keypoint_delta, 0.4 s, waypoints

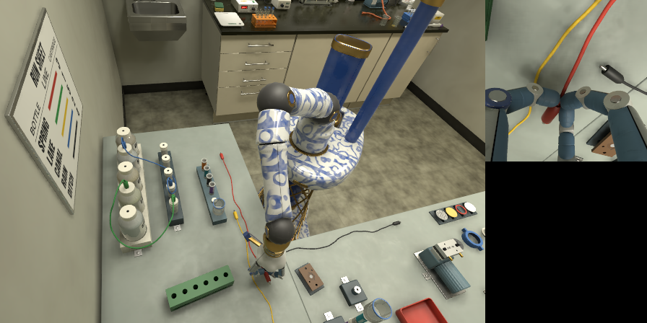R 189 867 314, 6 100 -6, 92 -3 38, 3, tips 0 -16 133, 4 -1 134, -6 4 134. Base. Camera 1706, 10 74 66, 99 -13 0

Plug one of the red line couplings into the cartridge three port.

R500497499506500502497501499t500504498i493499496m506496495 B500500500
